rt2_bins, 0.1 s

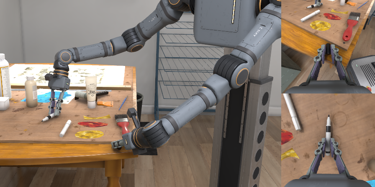R 507 -520 26, 36 17 -92, 40 -92 -1, 13. L 507 -126 9, -16 -87 -47, -98 19 -1, 16. Camera 1277 704 524, -70 -66 -28, -69 72 2

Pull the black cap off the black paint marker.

0 128 128 128 129 128 127 231 128 128 128 128 128 128 228
